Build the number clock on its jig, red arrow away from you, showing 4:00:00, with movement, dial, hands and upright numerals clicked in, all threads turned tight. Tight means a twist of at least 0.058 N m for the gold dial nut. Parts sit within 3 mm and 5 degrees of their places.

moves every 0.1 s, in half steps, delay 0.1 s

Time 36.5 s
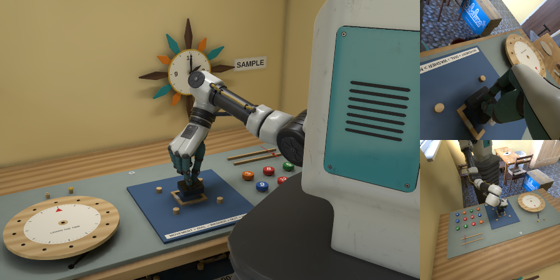C522 R487627501500600499438500422000t515538624i516555626m506545562r490543556l478542551e550583462

Ri501495498m500499503l501499502
Rm500499503r500499502l501499502
hold
hold
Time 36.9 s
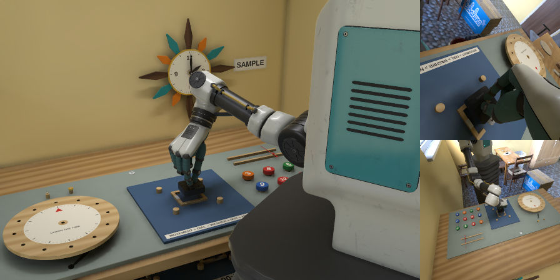C522 R488627501500600500437500422000t515538624i517555626m506544566r490542558l478541553e550584462

R500496500
hold
hold
hold
R492512506513498497500
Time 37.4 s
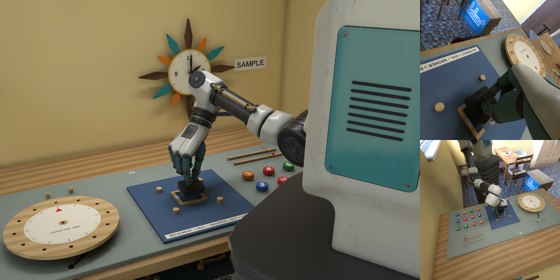C522 R487627502500600500437500422000t515538624i517555626m506544566r490542559l479541553e550583462

R487526515523496494500
R488526511518496495500r500500501l500500501
R495516503509498496500t501507498i501493498
R499506496t501505498i501494498m500500499r500501500l501500500
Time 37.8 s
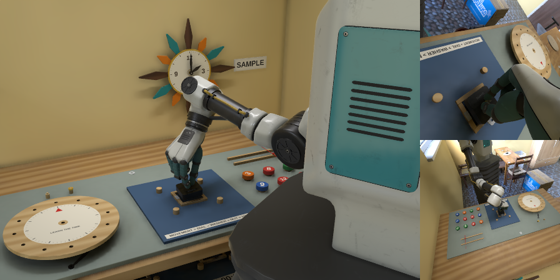C522 R486631504503600510439509421000t515538624i517555626m506544566r490542559l478541553e546584460

R498500491m501500500r500500499
R500500494498500501500i500494498
R501502498493500504500m500500501r500499500
R503504505484500504500i500495499l500500501
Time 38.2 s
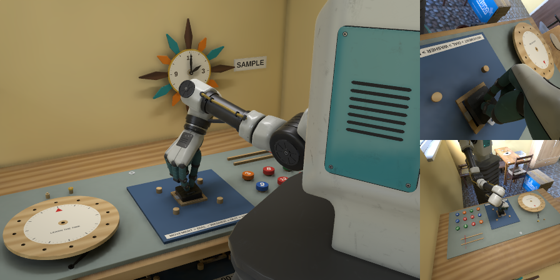C522 R485632504503599511439510421000t515537624i517555626m507544566r490542559l479541553e545584459

R504504507480500505500
R503504505
R502502501
R501500498500500500500
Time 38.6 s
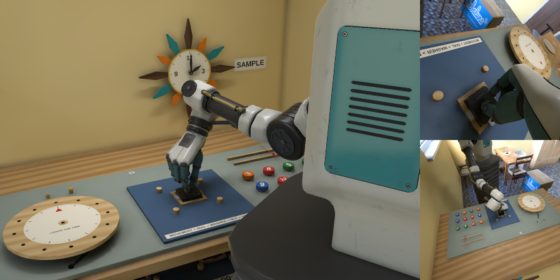C522 R486634505500600500439500421000t515537624i516555626m506544567r490541559l479541554e544580463

Rt501507498i501494498r500501500l500500499
Rt501508498i501492497m500500499r500501499
Rt501510497i501491497m500501498r500501498l500501498
R501500496t502511497i502490497m500500497
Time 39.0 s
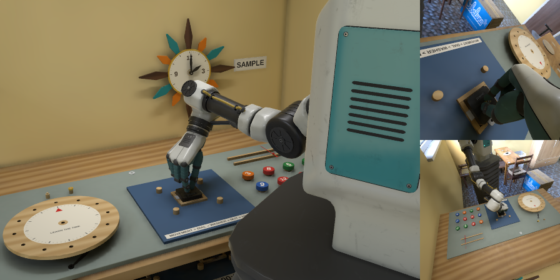C522 R486634505500600499439499421000t515537624i516555626m506544567r490542559l478541553e543579463

Rt502512496i502490496m500500497r499501498l500501498
Rt501512496m500500498
Rt501506498i501495498m500501500
R502496499t500499500i499500500m500500502r501499501l500500501
